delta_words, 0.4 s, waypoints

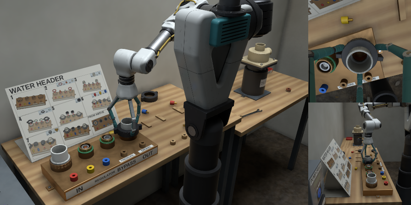R -98 699 1099, 0 100 0, 99 0 -13, 84, tips 0 -48 199, 43 24 199, -41 25 199. Base. Camera 787, 1 47 88, 100 -1 0

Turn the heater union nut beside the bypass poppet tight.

R away 1 cw 64 close 15t500515498i481490497m517489497 B500500500
